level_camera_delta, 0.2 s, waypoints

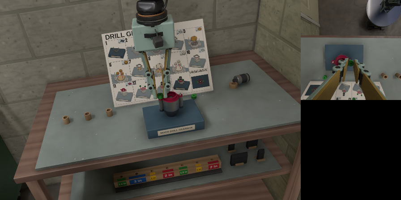R -19 477 751, 0 100 -1, -100 0 -2, 21. Camera 637, -6 56 82, 99 11 0

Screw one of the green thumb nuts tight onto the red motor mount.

R500500500501535500510
